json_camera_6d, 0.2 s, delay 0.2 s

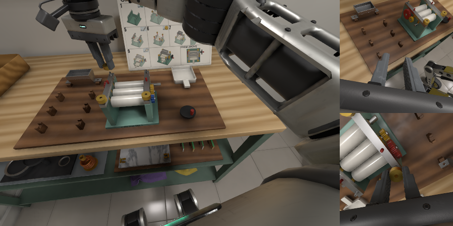R -194 -149 400, 0 64 77, -96 -21 18, 22. L -414 -9 172, 46 -6 89, 81 45 -38, 26. Base. Head -19 50. Camera 1165, 0 -64 -77
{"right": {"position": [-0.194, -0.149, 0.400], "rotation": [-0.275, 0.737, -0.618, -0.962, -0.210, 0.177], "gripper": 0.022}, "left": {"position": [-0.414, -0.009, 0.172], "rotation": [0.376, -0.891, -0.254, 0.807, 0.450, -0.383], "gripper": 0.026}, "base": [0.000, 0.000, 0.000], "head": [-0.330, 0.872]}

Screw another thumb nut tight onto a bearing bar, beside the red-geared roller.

{"right": {"position": [-0.193, -0.141, 0.411], "rotation": [-0.276, 0.734, -0.621, -0.961, -0.211, 0.179], "gripper": 0.000}, "left": {"position": [-0.414, -0.009, 0.172], "rotation": [0.376, -0.891, -0.254, 0.807, 0.449, -0.383], "gripper": 0.026}, "base": [0.000, 0.000, 0.000], "head": [-0.327, 0.872]}
